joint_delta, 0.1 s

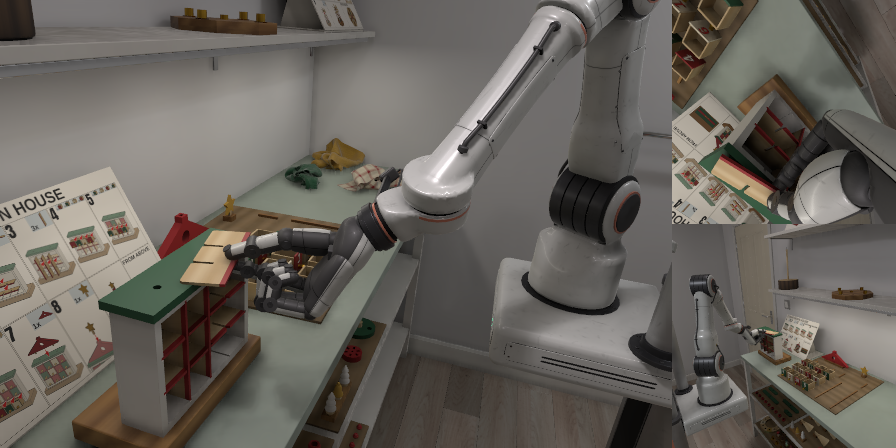R joints -54 8 129 -105 35 -67, 550 367 1091, 97 25 0, 0 0 -100, 0, tips 21 53 177, 23 75 179, 9 62 105, -14 57 94, -30 56 84. Torso joints 568. Base. Camera 232 948 1427, 27 -88 -38, -94 -32 7

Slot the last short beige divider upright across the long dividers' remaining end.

R488492501527518459500t502516494i503483493m500499495r500500496l501500496 B500500500
